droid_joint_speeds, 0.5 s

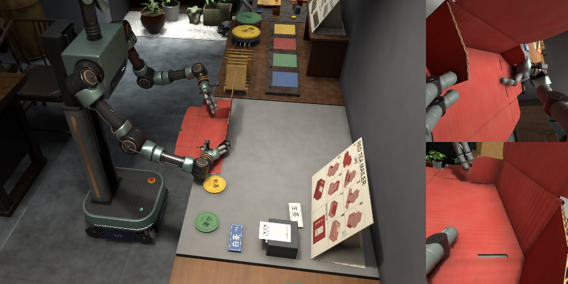R joints 32 10 46 86 -84 -25, 607 -107 827, 19 96 -22, 96 -13 26, 90, tips 0 -54 145, 12 53 146, -12 53 147. L joints 9 11 99 71 -73 92, 548 100 893, 40 -84 -37, -25 -48 84, 90, tips 0 54 145, 12 -53 146, -12 -52 147. Torso joints 667. Base. Camera 795 -1454 2054, -11 74 -67, 99 14 -1

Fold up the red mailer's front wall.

[0.00, 0.00, 0.00, 0.00, 0.00, 0.00, 0.40, 0.000, 0.000, 0.000, 0.000, 0.000, 0.000, 0.000, 0.000, 0.000, -0.82, 0.11, 0.61, 0.17, 0.41, -1.98, 0.29, 0.000, 0.000, 0.000, 0.000, 0.000, 0.000, 0.000, 0.000, 0.000, 0.000, 0.000, 0.000, 0.000]
